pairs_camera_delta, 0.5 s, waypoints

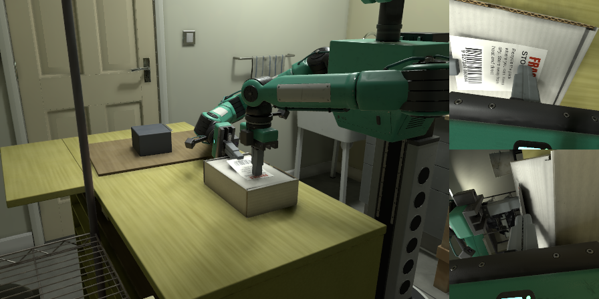R 40 23 1109, 46 47 -75, -11 87 48, 0. L 85 55 1028, 0 95 31, 48 27 -83, 0. Base. Camera 463, 0 -95 -32

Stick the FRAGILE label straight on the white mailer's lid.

R: position x=-3 y=-4 z=+4 rotation rx=+0.1 ry=-0.2 rz=-0.3 grip=+14 | L: position x=+0 y=+5 z=+2 rotation rx=+0.4 ry=-0.1 rz=-0.3 | base forward=+0 left=+0 turn_left=+0.0
